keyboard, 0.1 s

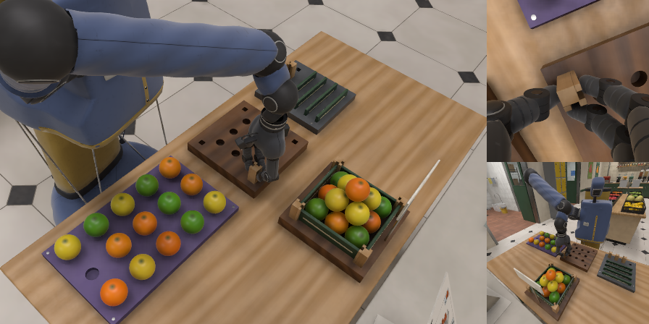R 111 886 704, -6 100 4, -42 -6 91, 10, tips 0 -18 177, 15 20 179, -15 9 175. Base. Camera 945, 6 77 63, 100 -8 0

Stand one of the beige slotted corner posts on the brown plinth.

> r3 z2 thumb 0 -2 0 index 0 2 0 middle 0 2 0
